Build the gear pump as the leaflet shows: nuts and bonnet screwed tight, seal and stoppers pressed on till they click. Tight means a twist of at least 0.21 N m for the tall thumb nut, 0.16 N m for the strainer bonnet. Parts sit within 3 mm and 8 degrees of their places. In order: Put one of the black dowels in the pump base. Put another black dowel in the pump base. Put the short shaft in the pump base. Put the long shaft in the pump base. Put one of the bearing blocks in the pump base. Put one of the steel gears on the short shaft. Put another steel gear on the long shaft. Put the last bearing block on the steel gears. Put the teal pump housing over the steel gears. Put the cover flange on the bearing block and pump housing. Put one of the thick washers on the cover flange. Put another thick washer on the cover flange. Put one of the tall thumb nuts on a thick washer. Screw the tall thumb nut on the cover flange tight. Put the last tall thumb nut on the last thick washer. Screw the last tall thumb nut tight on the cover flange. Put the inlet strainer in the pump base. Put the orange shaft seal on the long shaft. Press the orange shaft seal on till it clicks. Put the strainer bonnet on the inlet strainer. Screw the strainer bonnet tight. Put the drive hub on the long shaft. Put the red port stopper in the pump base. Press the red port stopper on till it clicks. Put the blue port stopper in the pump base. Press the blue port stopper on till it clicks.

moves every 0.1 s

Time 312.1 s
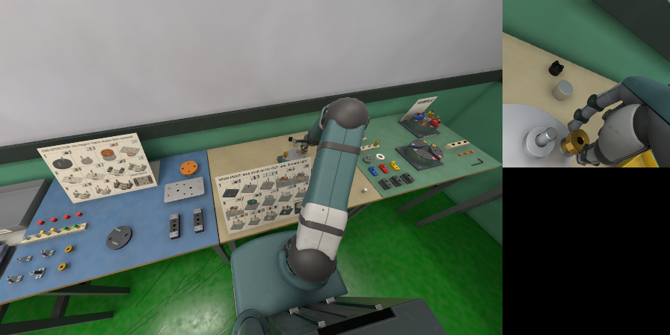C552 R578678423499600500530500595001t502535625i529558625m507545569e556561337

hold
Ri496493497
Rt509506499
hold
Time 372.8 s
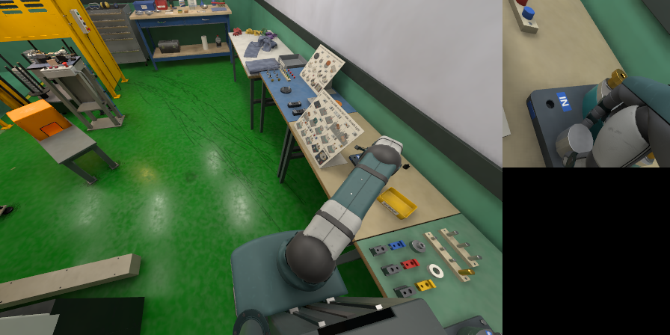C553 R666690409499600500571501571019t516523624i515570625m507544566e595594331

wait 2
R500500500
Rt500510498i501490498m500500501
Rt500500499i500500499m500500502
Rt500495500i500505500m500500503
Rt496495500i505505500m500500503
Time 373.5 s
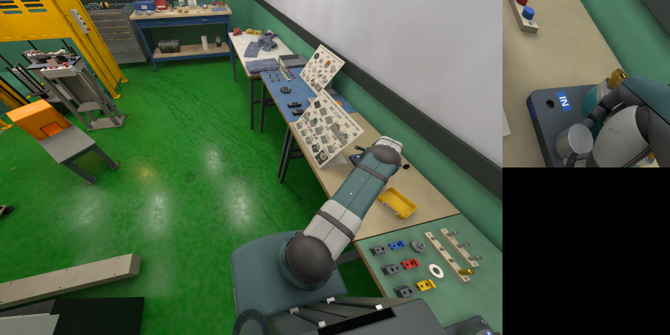C553 R666690409499600500571501571021t516521623i515571625m507544568e595594331

Rt488499500i511501500
Rt483504500i516496500m500500502
Rt484508500i515493500m500500502
Rt492509500i507492500
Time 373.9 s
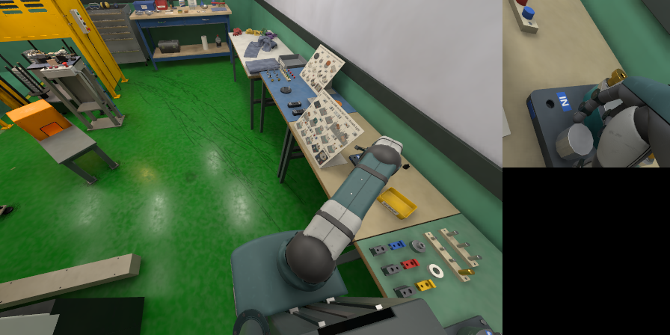C553 R666690409499600500571501571019t499522624i531570625m506544571e595594331

Rt501511500i499490499
Rt508513500i494487498m500500501
Rt511509500i494490498
Rm500500501
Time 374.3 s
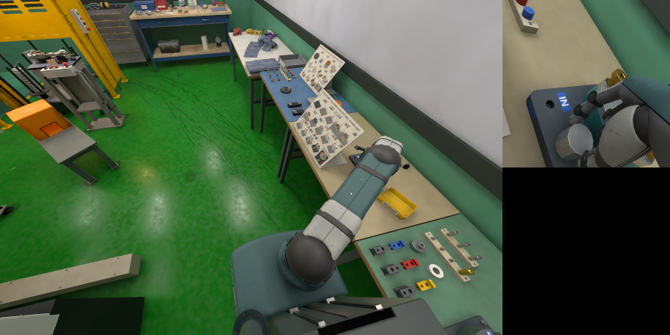C553 R666690409499600500571501571007t500531624i532563625m506544572e595594331

Rt510506499i494493497
Rt511505499i493493497
Rt512506498i492493497m500500501
Rt513507498i491493497
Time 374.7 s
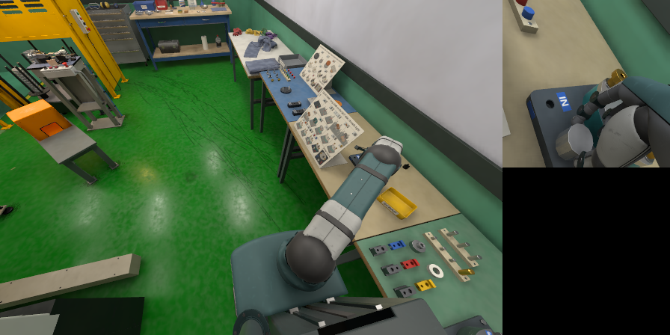C553 R666690409499600500571501571012t504527624i527566625m506544572e595594331

Rt513508497i491492497
Rt512509497i492491497
Rt511511497
Rt506499500i496502500
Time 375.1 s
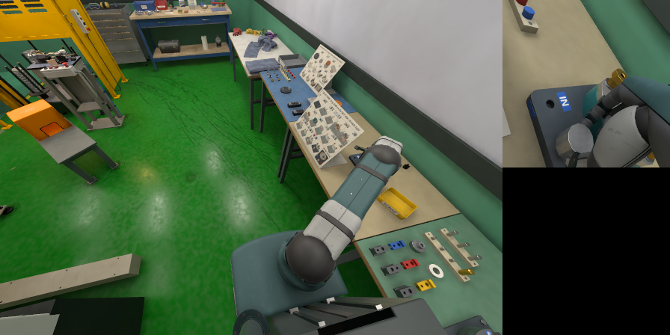C553 R666690409499600500571501571017t514523624i516568625m506544573e595594331

Rt504497500i498504501
Rt503495500i499506501
Rt499496500i501504500
Rt491498500i508502500
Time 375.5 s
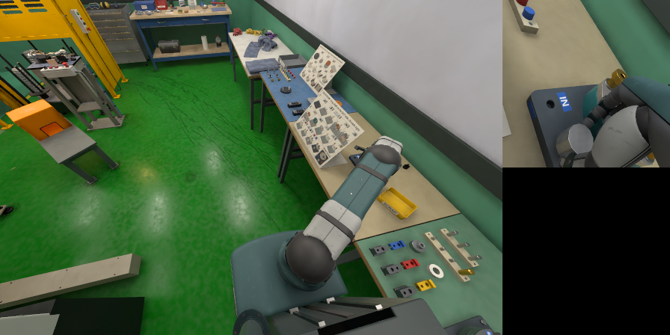C553 R666690409499600500571501571024t518519624i514574626m507544573e595594331

Rt483503500i515497500
Rt481507500i518493500
Rt487509500i512492500
Rt497510500i503490499
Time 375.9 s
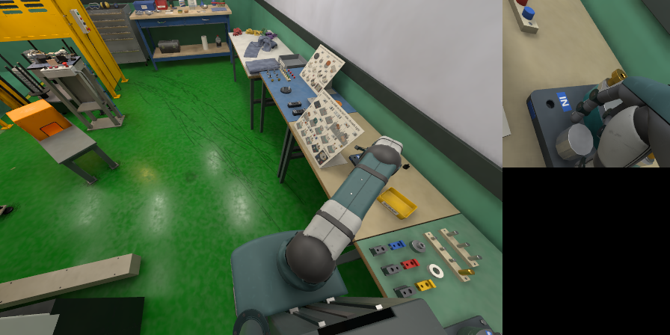C553 R666690409499600500571501571017t498524624i533568626m506544573e595594331

Rt505512499i495488497
Rt509512499i493487497
Rt509507500i494492498
Rt509506500
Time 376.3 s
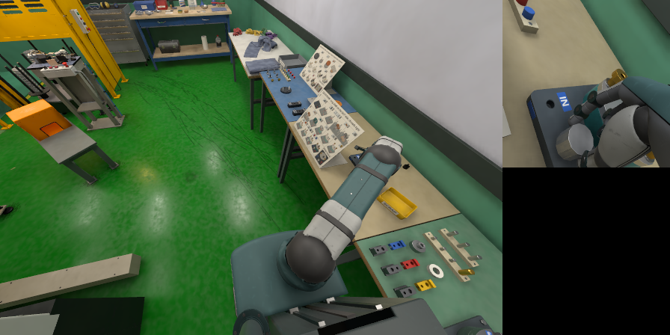C553 R666690409499600500571501571007t500531624i531563625m506544573e595594331

Rt510506499i493493497
Rt511506498i492493497
Rt513506498i492493497
Rt513508497i492492497
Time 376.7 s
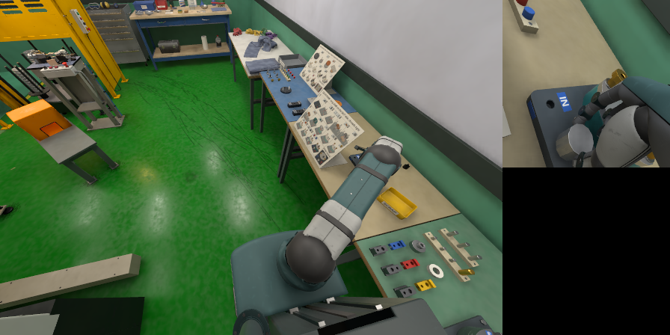C553 R666690409499600500571501571014t505526624i525567625m506544573e595594331

Rt513509497i493491497
Rt511510497i493490497
Rt509511497
Rt504498500i497503500
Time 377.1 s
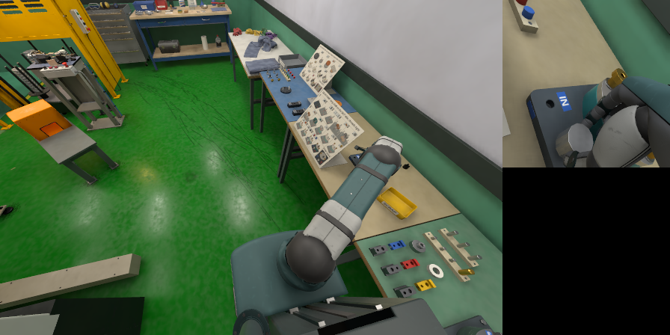C553 R666690409499600500571501571017t516524624i515568625m507544573e595594331

Rt502495500i499506501
Ri499506500
Rt494496500i505504500
Rt486500500i513499500
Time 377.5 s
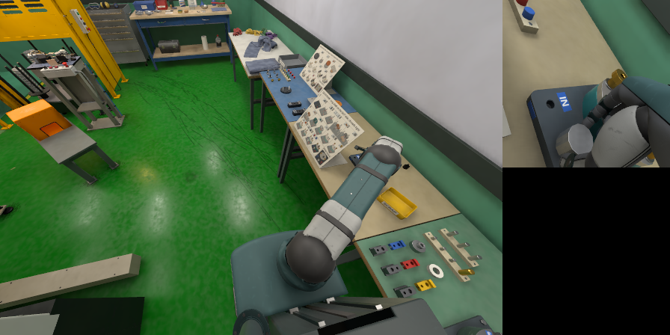C553 R666690409499600500571501571025t516519624i515574625m507544573e595594331

Rt481505500i518494500
Rt484508500i516492500
Rt493510500i506491499
Rt503512499i498489498
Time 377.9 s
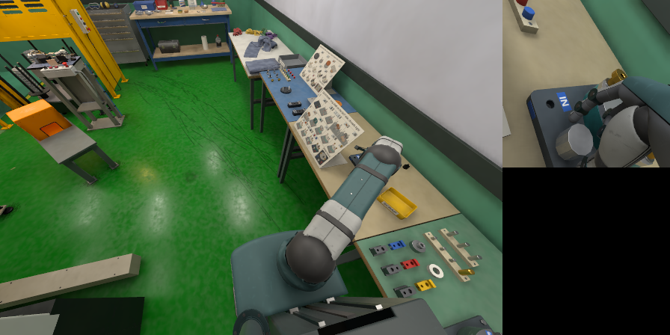C553 R666690409499600500571501571015t497525624i534567625m506544573e595594331

Rt508513499i493487497
Rt510508500i494491498
Ri494492498
Rt510506499i493493497
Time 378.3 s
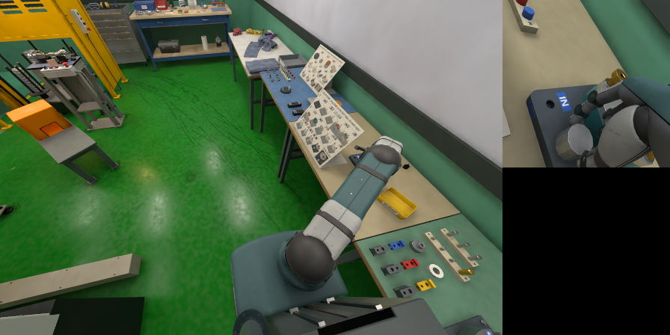C552 R666690409499600500571501571009t500530624i531564625m506544573e595594331

Rt511506498i492493497
Rt513506498i492493497
Rt513507498i492492498
Rt512509497i492491497
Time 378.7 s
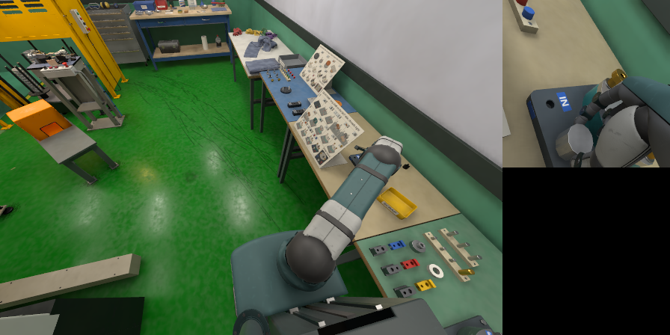C553 R666690409499600500571501571015t507525624i523567625m506544573e595594331

Rt512510497i493490497
Rt510511497
Rt505499500i497502500
Rt502496500i498505501
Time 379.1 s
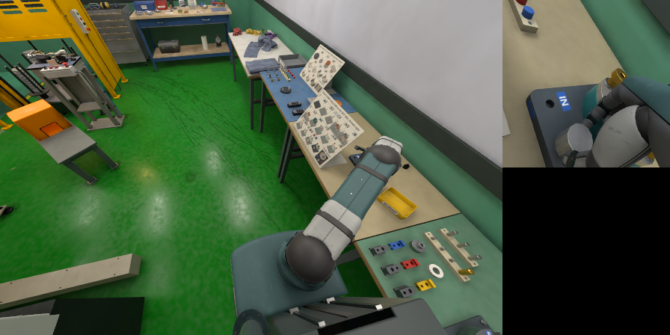C552 R666690409499600500571501571018t516523624i515569625m507544573e595594331

Rt502495500i499506501
R500500500t497496500i502504500
Rt489499500i509501500
Rt482504500i516496500
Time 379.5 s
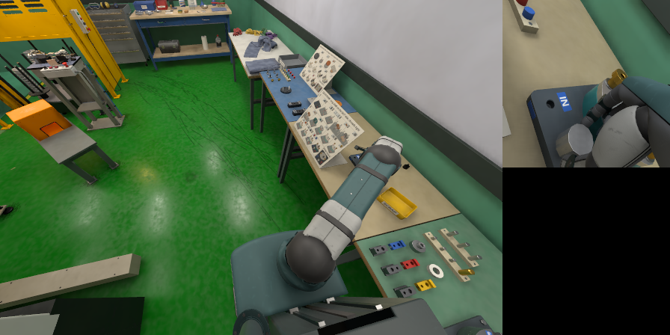C553 R666690409499600500571501571025t513519624i518574626m506544573e595594331

Rt482507500i517493500
Rt489509499i510491499
Rt499511500i501490499
Rt507513499i495488497
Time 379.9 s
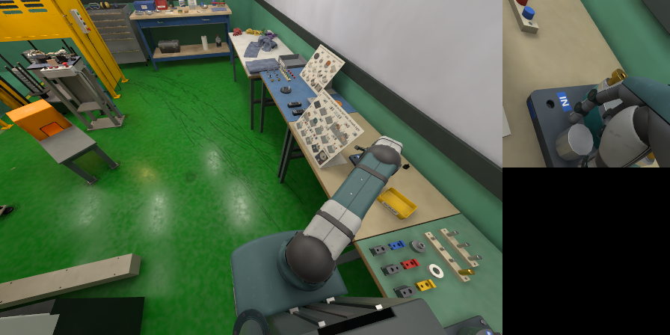C553 R666690409499600500571501571011t497528624i533565625m506544573e595594331

Rt509512499i494488497
Rt510507500i495492498
Ri494492498
Rt511506499i493493498
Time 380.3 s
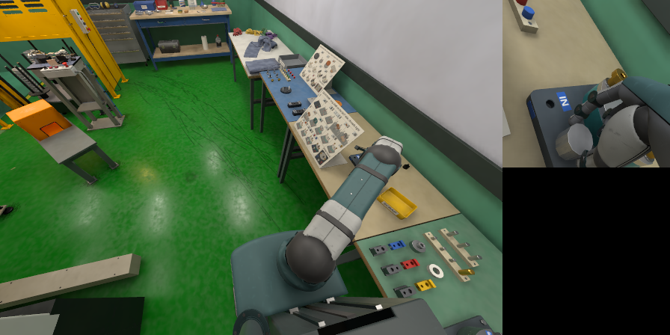C552 R666690409499600500571501571009t501530624i531564625m506544573e595594331

Rt512506498i492493497
Rt513506498i491493497
Rt514508497i491492497
Rt513510497i492491497
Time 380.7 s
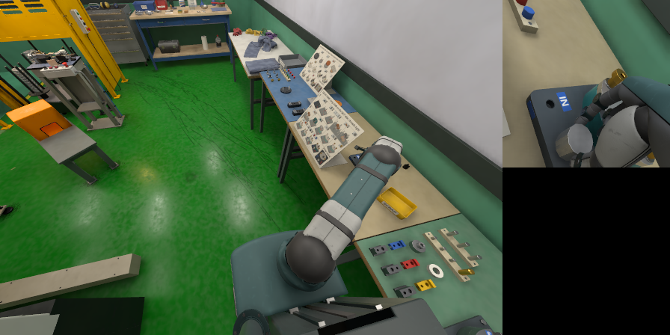C553 R666690409499600500571501571016t508525624i522568625m506544573e595594331

Rt512511497i495490497
Ri497489498
Rt505497500i498503500
Rt503495500i498506500
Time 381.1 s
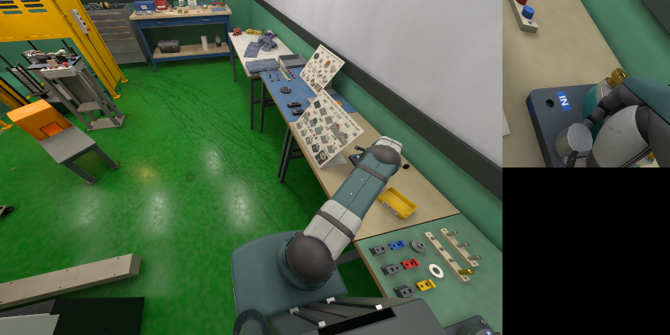C552 R666690409499600500571501571018t516523624i515569625m507544573e595594331

Rt501495500i500505500
Rt493497500i507503500
Rt484501500i514498500
Rt481506500i518494500
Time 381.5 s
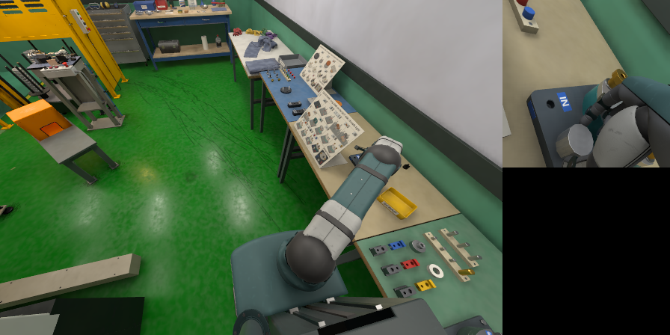C552 R666690409499600500571501571025t510519624i521574625m506544573e595594331

Rt485509500i513492500
Rt495510499i505491499
Rt504512499i497489498
Rt509513499i493487497
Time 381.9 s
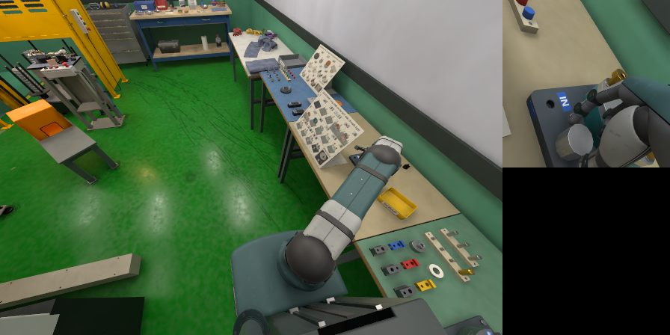C553 R666690409499600500571501571008t498530624i533563625m506544573e595594331

Rt509507500i494491498
Rt509506500i494493498
Rt510506499
Rt512506498i493493497
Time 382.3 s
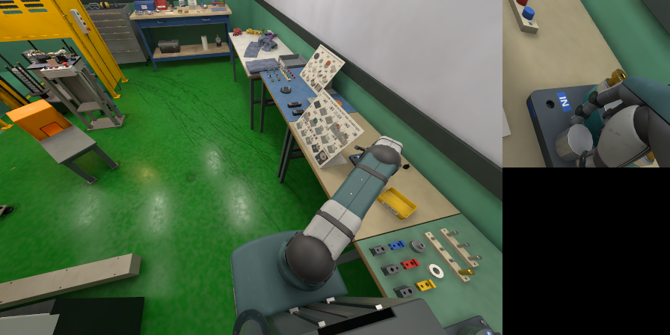C553 R666690409499600500571501571009t501529624i530564625m506544573e595594331

Rt513506498i492493497
Rt513507498i491493497
Rt513509497i492492497
Rt512510497i493491497
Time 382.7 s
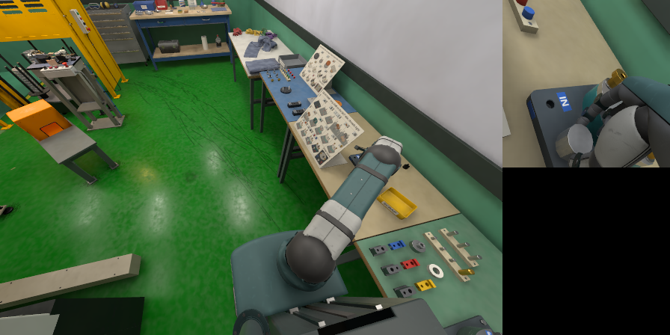C553 R666690409499600500571501571016t510524624i520568625m506544573e595594331

Rt510511497
Rt505499500i497502500
Rt503496500i498505501
Rt502495500i499506501
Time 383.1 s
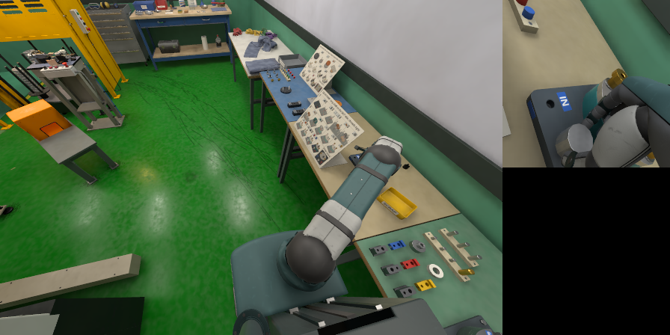C552 R666690409499600500571501571020t517522624i515571625m507544573e595594332

Rt496496500i503504500
Rt487499500i511500500
Rt481505500i517495500
Rt482508500i516492500
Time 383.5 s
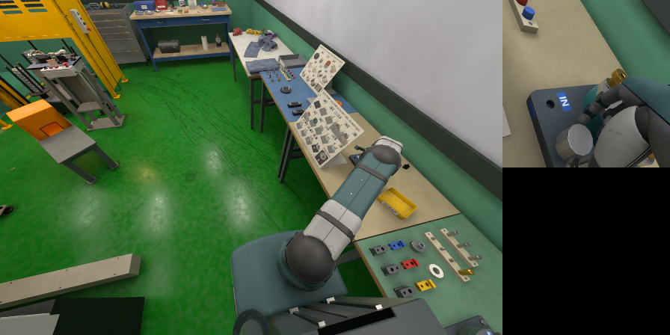C553 R666690409499600500571501571024t506519624i525573626m506544573e595594331

Rt491509500i509491499
Rt501511500i500490499
Rt508513499i494488497
Rt510509500i493490498
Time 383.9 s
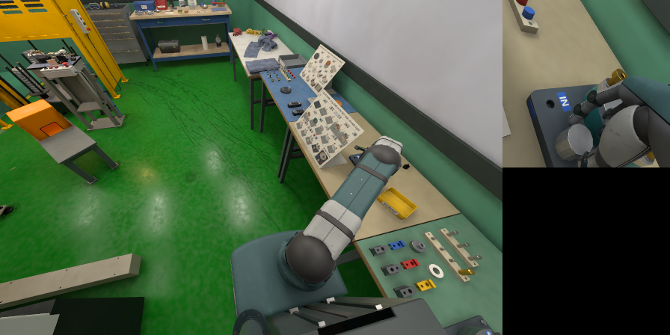C553 R666690409499600500571501571007t499531624i532563625m506544573e595594331

Rt509506500i494492498
Rt510506499i494493497
Rt510506498i493493497
Rt511506498i492493497
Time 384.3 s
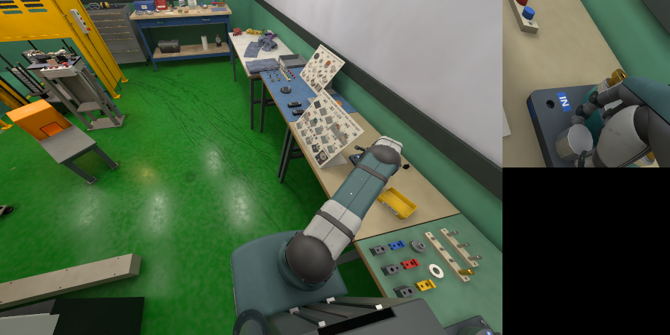C553 R666690409499600500571501571011t502528624i529565625m506544573e595594331

Rt513507497i492493497
Rt513508497i492492497
Rt512510497i493491497
Rt510511498
